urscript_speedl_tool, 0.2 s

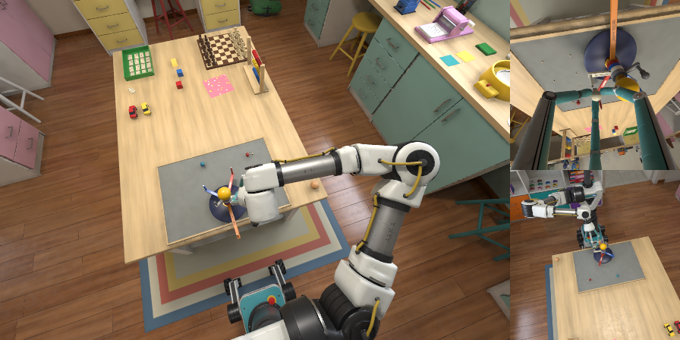R -54 768 271, -24 86 44, -89 -37 25, 17, tips 0 -12 199, 14 9 199, -13 8 199. Base. Camera 927, 0 91 42, 100 0 0

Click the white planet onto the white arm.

speedl(in_tool([0.000, -0.010, 0.016, -0.03, 0.05, 0.03]), a=5)
rq_move(252)
set_thumb([0.000, 0.000, 0.000])
set_index([0.000, 0.000, 0.000])
set_middle([0.000, 0.000, 0.000])
set_base([0.000, 0.000, 0.00])
